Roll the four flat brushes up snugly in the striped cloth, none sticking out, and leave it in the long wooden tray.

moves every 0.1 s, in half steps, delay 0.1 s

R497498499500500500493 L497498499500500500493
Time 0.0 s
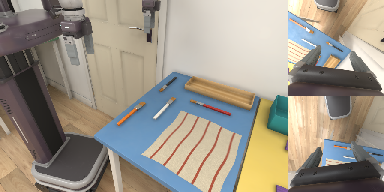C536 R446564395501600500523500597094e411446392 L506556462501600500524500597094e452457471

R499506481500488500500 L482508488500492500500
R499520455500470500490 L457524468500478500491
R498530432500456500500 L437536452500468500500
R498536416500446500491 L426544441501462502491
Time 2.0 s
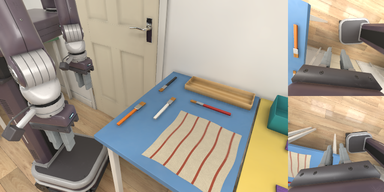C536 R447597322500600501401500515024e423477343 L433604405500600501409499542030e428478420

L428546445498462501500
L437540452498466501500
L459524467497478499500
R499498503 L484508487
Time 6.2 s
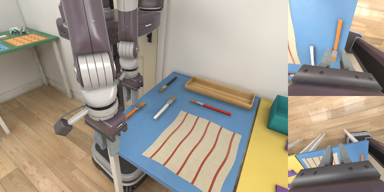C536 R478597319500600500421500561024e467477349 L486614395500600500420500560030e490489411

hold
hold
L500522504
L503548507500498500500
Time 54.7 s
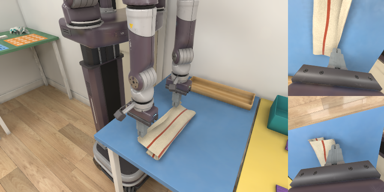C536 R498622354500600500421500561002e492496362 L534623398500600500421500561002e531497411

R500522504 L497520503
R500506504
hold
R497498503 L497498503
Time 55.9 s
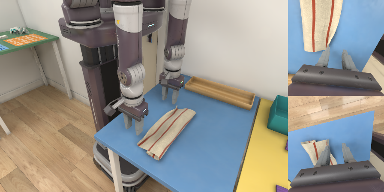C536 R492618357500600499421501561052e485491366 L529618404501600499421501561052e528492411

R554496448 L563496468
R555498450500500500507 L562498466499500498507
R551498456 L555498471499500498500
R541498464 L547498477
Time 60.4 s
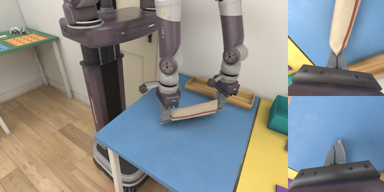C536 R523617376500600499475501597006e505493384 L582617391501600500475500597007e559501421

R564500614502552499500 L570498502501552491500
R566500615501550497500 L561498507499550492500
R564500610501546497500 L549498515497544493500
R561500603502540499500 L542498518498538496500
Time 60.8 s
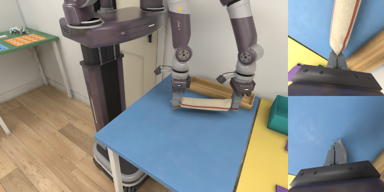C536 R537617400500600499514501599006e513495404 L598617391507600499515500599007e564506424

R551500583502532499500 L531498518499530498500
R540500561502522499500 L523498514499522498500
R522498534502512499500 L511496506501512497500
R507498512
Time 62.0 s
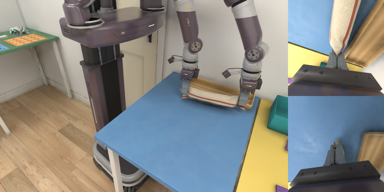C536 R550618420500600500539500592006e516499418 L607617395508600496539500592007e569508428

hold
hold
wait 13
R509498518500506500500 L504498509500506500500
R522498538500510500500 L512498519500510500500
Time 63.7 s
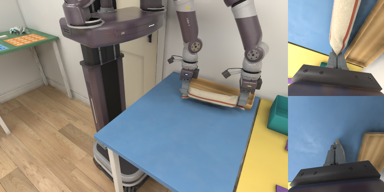C536 R550618420500600500540500592006e516499417 L607617395508600496540500592007e569508428

R532498552500512500500 L518496527500512500500
R533498556500512500500 L521496530500512500500
R532500552500508500500 L523498536500508500500
R527500545 L525498540
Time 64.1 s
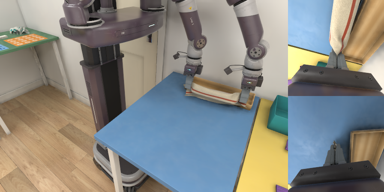C536 R557618432499600499548501588006e518503424 L612617401507600496548500588007e572507432

R525498541501502497500 L525496541
R528498543 L526496543
R529500544503502497500 L525500541500504500500
R530504546507504495500 L523506536500506500500
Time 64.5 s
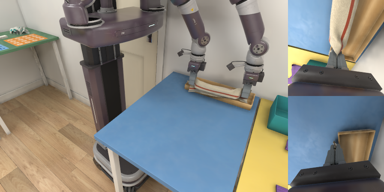C536 R564618441500600500549500587006e519508430 L618617411507600495549500587007e576507438

R528516543509506494500 L521518530501506497500
R523528536510508494500 L516528524501506497500
R521532530510506494500 L513532521500506500500
R519530525507504495500 L512528519500504500500
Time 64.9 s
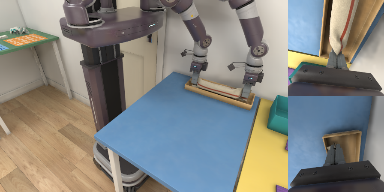C536 R570622450503600506553493585006e519516433 L623622417507600495553500585007e579512442

R515526520 L510524515
R509518516503502497500 L507518512499502498500
R503508507 L501508508
R499502503
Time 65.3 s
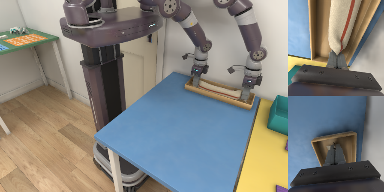C536 R574628454506600508554490583006e519525434 L625628420507600495555500584007e580518445

hold
hold
hold
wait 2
R497498499500500500522 L498498501500500500522
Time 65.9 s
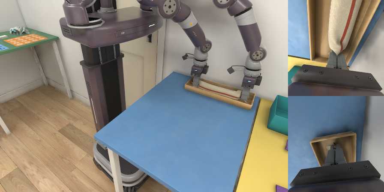C536 R574628455506599509554490583006e519526434 L625628420508600495555500584007e580519445

hold
hold
hold
hold
hold
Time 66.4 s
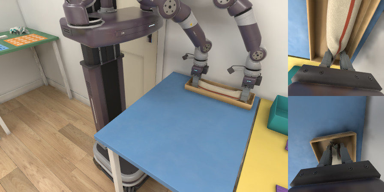C536 R574628454506599509554490583028e519526434 L625628420507600495555500584029e580519445

hold
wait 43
R496498500500500500512 L497496499500500500514
R496496500 L497488499
R497490499500500500514 L498478501500500500516
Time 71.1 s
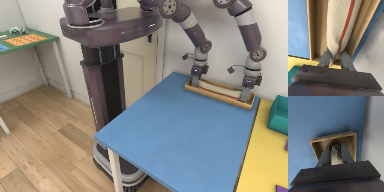C536 R573628454506599508554490583040e519526434 L625627420507600495555500584042e580519445

R497480499 L498470501
R495468498 L497462499
R494450496 L496450500
R489440489 L496440502
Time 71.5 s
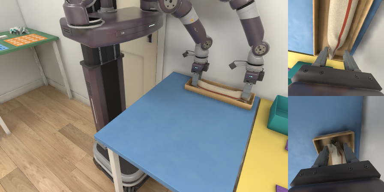C536 R573623454506599509554490583048e520521434 L626621420507600495555500584050e580513445

R476438467 L493432503
R460444445500500500503 L488428507
R447454429 L482424509
R439464419 L480424510
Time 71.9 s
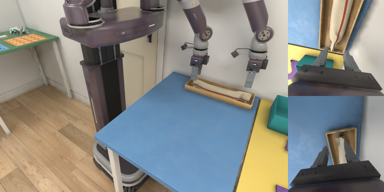C536 R567610445507599509554489583051e518504430 L624606421508600495554500584050e579498446

R441470418 L481432512
R446474425e475458454 L481440512
R453478437 L485448510
R463482450 L486458508
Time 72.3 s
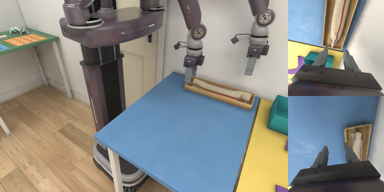C536 R556604429507599509554489583051e513491420 L620592424508600495555500584050e576484448

R478490472 L491476504
hold
hold
hold
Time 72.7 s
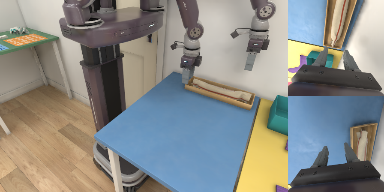C536 R552603424506599509554489583051e511487416 L619588425507600495555500584050e574479449

hold
hold
hold
hold
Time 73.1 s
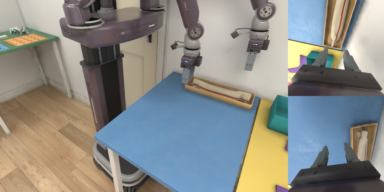C536 R552603424506599508554490583051e511487416 L619588425507600495555500584050e574479449

hold
hold
hold
hold
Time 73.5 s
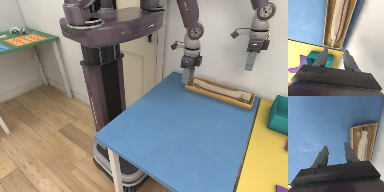C536 R552603424506599508554490583051e511487416 L619588425507600495555500584050e574479449

done
